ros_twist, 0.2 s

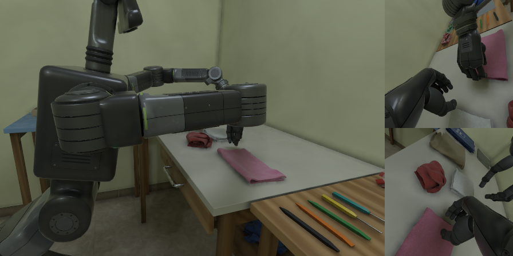R 546 145 854, -1 -12 -99, 5 99 -12, 31, tips 15 24 124, 21 70 125, 4 70 125, -12 70 121, -27 73 109. L 602 267 927, 5 -7 -100, -64 77 -9, 25, tips 15 -27 124, 21 -67 125, 4 -67 125, -12 -67 122, -28 -69 109. Base. Camera 136 -632 1139, 27 93 -26, 96 -27 4

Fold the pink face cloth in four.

right_twist: {linear: {x: 0.003, y: 0.021, z: -0.045}, angular: {x: 0.00, y: -0.02, z: 0.02}}
right_gripper: {position: 0.031}
right_thumb: {thumb_x: 0.000, thumb_y: 0.000, thumb_z: 0.000}
right_index: {index_x: 0.000, index_y: 0.000, index_z: 0.000}
right_middle: {middle_x: 0.000, middle_y: 0.000, middle_z: 0.000}
right_ring: {ring_x: 0.000, ring_y: 0.000, ring_z: 0.000}
right_little: {little_x: 0.000, little_y: 0.000, little_z: 0.000}
left_twist: {linear: {x: 0.000, y: 0.000, z: 0.000}, angular: {x: 0.00, y: 0.00, z: 0.00}}
left_gripper: {position: 0.025}
left_thumb: {thumb_x: 0.000, thumb_y: 0.000, thumb_z: 0.000}
left_index: {index_x: 0.000, index_y: 0.000, index_z: 0.000}
left_middle: {middle_x: 0.000, middle_y: 0.000, middle_z: 0.000}
left_ring: {ring_x: 0.000, ring_y: 0.000, ring_z: 0.000}
left_little: {little_x: 0.000, little_y: 0.000, little_z: 0.000}
cmd_vel: {linear: {x: 0.000, y: 0.000}, angular: {z: 0.00}}
